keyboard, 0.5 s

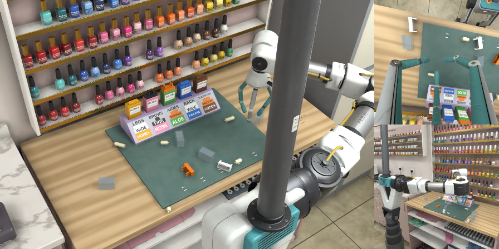R 264 1064 1202, -2 100 2, -97 -1 -23, 43, tips 0 -28 199, 24 14 199, -24 14 199. Base. Camera 1192, 2 68 73, 100 -4 0

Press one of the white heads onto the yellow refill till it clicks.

> d95 f54 s23 q19 x1
